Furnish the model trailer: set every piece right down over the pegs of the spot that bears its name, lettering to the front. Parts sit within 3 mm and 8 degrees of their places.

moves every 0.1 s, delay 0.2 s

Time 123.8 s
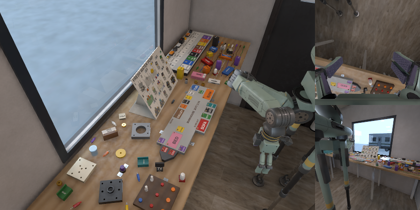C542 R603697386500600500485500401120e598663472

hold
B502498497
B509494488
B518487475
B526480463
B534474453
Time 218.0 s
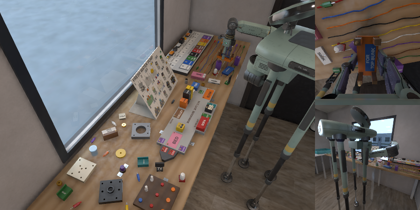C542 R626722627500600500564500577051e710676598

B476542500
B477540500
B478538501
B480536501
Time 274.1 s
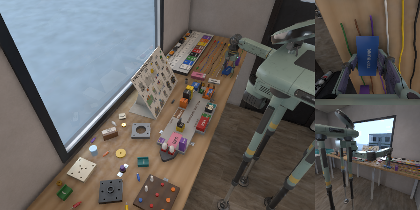C542 R635743618500600500423500564051e697691552

R485465478500517500500
R476475465499530500500
R472484460499538500500
R472491462499541500500
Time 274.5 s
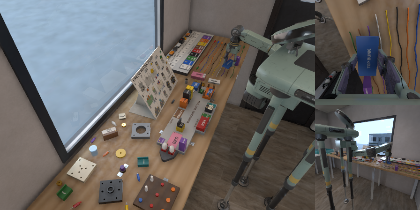C542 R632727613500600500431499572051e696682551

R474495464499544500500
R476496466500544501500
R477496468500544501500
R478496468499544501500e495487498
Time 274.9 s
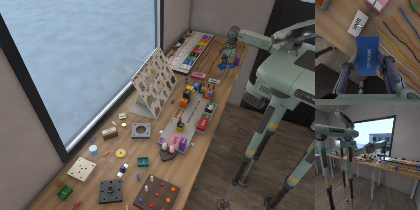C542 R620722596501600500485500599051e695673548

R479497470499543501500e495497503
R478497470500544500500e494499506
R478496469500545500500e491500509
R478496470499544500500e490497508
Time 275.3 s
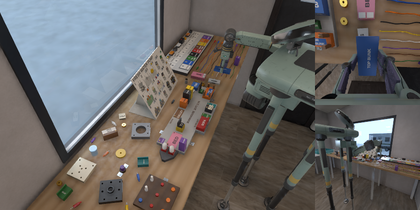C542 R611720583500600500547500588051e694667547

R478497469499543501500e489498509
R477496467500544501500e486501512
R475496465500545500500e481503517
R474498464499543500500e477501518
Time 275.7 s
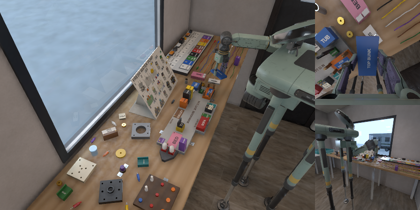C542 R601719569500600500591500541051e689666551

R472503461499540500500e474496517
R473508461500536500500e471496517
R480515472500524501500e478503515
R489519486499512501500e488513513
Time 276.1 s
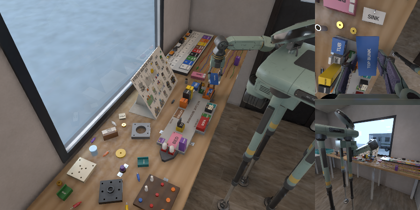C542 R590718553500600501598500478051e680666558

R497514495e496513508
R499505499e499506503
hold
hold
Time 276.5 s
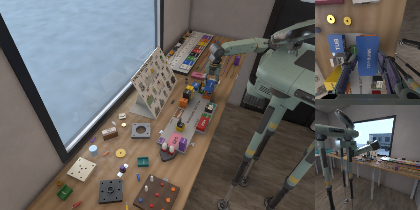C542 R585725545500600500590500456051e673668563

hold
R500501500500501500500
R501503500
R501505501
R500506501
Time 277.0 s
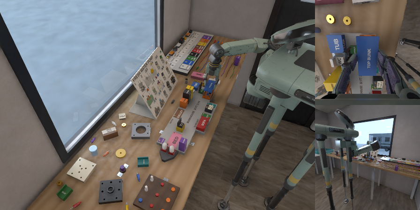C542 R584725545500600500590500456051e673669563

R500505500
R500505500
R500504500
hold
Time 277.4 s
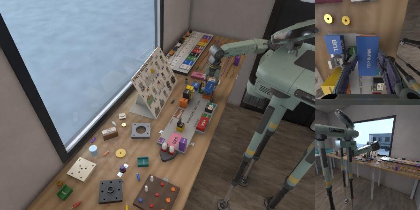C542 R585727545500600500590500456051e673669563

hold
R500500500500500500510
R500500500500500500508
hold
hold
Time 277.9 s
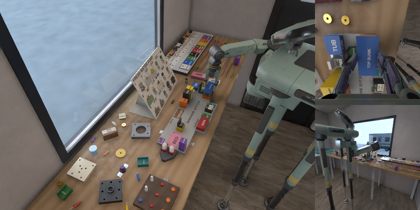C542 R585728545500600500590500456051e673670563

hold
hold
R500487500
R502474503500499500482
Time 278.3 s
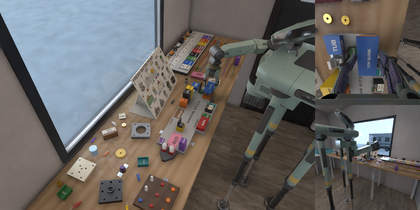C542 R585728545500600500590500456059e673670563

R512471515500492500500
R522477529500483500500
R532484542500472500500
R537491549500464500500e532513483
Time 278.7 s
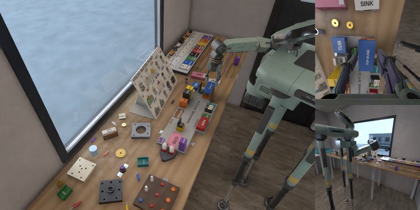C542 R588718549500600500593500463050e675668561

R538497549500459499500e531504479
R537499547501456499500e525499479
R535500545501455500500e520497481
R533500543501456500500e515496484
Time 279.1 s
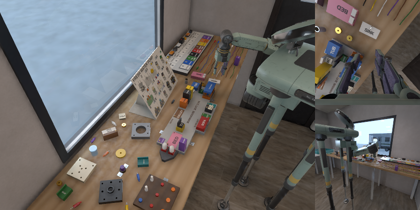C542 R603715569500600500599500517041e688675555

R532500542501456500500e510500490
R531501541501456499500e507498492
R530501540501456499500e505502496
R530500539501456500500e502499497
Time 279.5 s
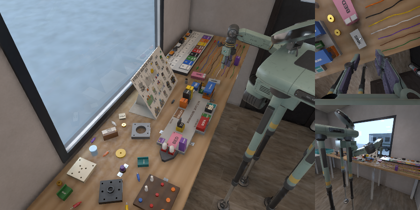C542 R617715588499600499568501573041e695674549

R530500540501456500500e501501499
R531500541501456500500e498496500
R532501543501455500500e496501505
R534500544501456499500e493506510
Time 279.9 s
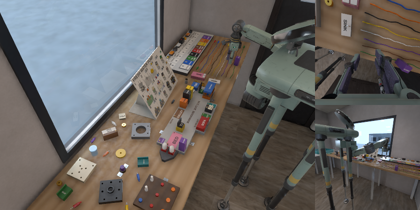C542 R630714605499600499509501600041e697675548

R537502548501455499500e490502511
R538504550501457500500e486498513
R537508549501463500500
R534514545502470499500
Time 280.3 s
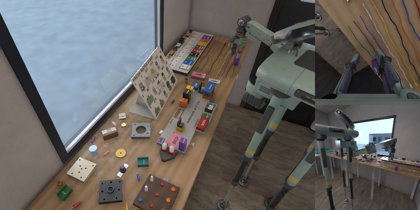C542 R645715625499600499446501584041e694676551

R522520532502481499500
R510520516501491499500
R504513506
hold
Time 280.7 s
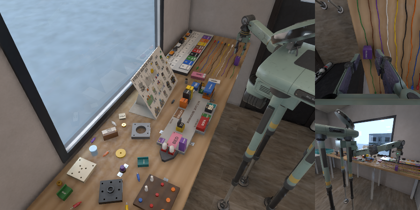C542 R656721641499600499419500559041e687679558

hold
R499500500
hold
hold
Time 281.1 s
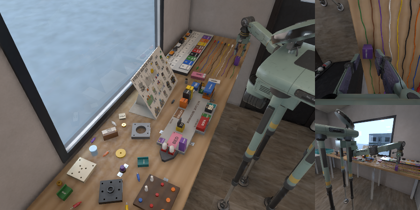C542 R657723641500600499418500558041e687681558

R500512501500499500500
R500524501
R500527500500499500500
R500522500
R500513500
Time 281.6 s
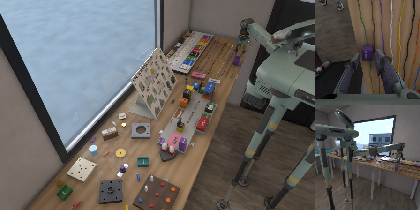C542 R657729642500600499418500557041e688683559

R500505500
hold
R500499500500500500482
hold
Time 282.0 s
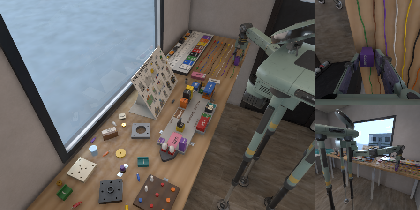C542 R657735642500600500418500557041e689686558

R500500500
hold
hold
hold
